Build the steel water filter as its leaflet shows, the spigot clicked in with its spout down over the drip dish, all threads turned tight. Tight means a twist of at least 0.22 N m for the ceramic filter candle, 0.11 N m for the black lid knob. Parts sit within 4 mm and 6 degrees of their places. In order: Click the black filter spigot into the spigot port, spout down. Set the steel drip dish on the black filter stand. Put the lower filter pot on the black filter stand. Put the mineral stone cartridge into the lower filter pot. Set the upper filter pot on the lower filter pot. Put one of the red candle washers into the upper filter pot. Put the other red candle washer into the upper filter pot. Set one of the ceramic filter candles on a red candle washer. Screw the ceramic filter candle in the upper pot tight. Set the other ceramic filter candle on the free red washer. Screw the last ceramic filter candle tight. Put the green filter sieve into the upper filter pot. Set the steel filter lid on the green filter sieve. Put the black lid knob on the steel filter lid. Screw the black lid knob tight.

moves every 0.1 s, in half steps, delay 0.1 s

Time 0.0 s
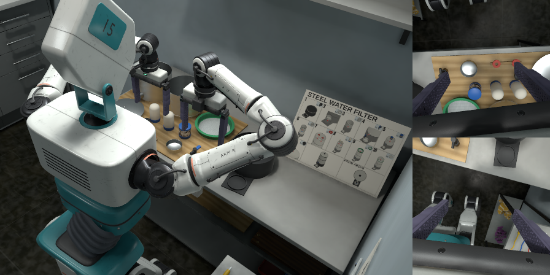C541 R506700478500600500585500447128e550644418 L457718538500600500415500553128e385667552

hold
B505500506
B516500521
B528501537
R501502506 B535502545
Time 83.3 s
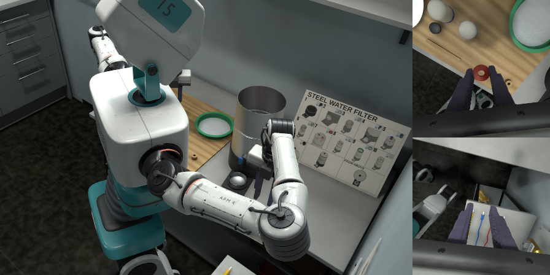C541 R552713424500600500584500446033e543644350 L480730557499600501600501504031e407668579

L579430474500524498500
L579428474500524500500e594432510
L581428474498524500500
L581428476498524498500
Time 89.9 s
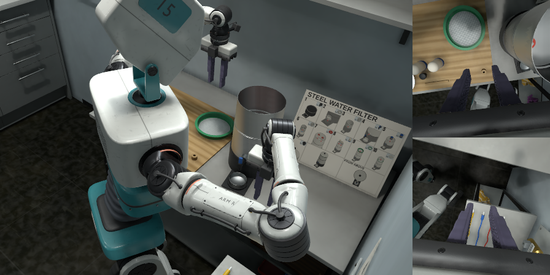C541 R552713424500600500584500445033e543644349 L517698552501600500579500438042e451643581

L431568538500496502500
L429570538500496502500
L429568538500496502500
L429568538500496502500
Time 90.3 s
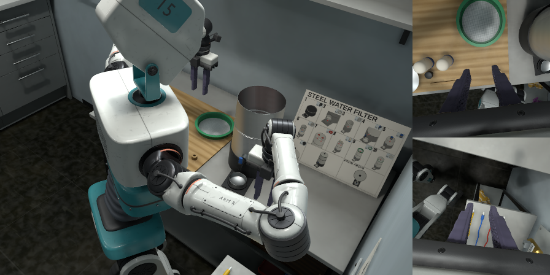C541 R552713424500600500584500446033e543644349 L499715562500600500581500441042e428656584

L431568538500496500500
L431568538500496500500
L431568538500494502500
L431568538
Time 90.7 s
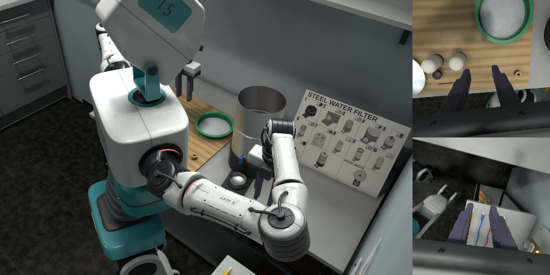C541 R552713424500600500584500445033e543644349 L486729569500600499583499444042e414665582

L433566537502496500500
L438562534502496500500
L459550522e462522476
L481538512e484516488
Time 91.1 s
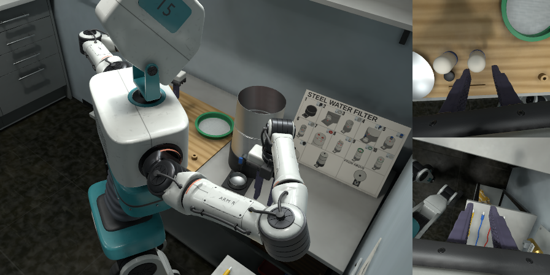C541 R552713424500600500584500445033e543644349 L471743577500600499584500446042e398671575

L495520505e495502497
hold
L500500500
hold
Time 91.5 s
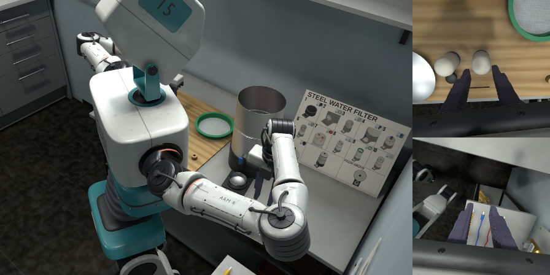C541 R552713424500600500584500445033e543644350 L470747578500600500584500446042e396673573

L500502500500498500515
L500508500
L500516500
L502520500
L500520502
